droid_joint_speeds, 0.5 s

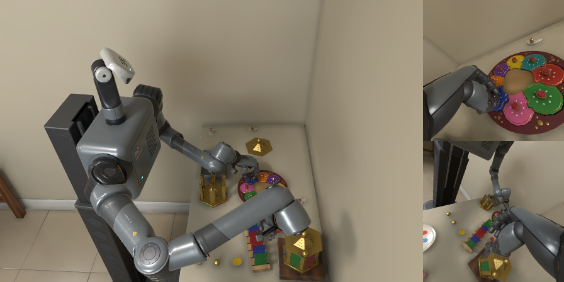R joints 65 59 -45 85 120 -98 -76, 561 -190 1086, 0 0 -100, -50 87 0, 21, tips 17 28 124, 25 66 125, 6 65 124, -13 40 66. L joints -14 29 -27 118 -18 -74 74, 455 269 813, 9 -2 -100, -80 -60 -6, 4, tips 17 -38 122, 25 -59 124, 6 -59 124, -14 -43 56. Torso joints 697. Base. Camera 591 -847 2050, -19 72 -67, 98 20 -6

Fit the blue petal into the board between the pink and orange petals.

[0.00, 0.00, 0.00, 0.00, 0.00, 0.00, 0.00, 0.78, 0.000, 0.000, 0.000, 0.000, 0.000, 0.000, 0.000, 0.000, 0.000, 0.000, 0.000, 0.000, 0.08, -0.02, -0.03, -0.05, 0.02, -0.14, -0.07, 1.00, 0.000, 0.000, 0.000, 0.000, 0.000, 0.000, 0.000, 0.000, 0.000, 0.000, 0.000, 0.000, 0.000, 0.000, 0.000, 0.000]
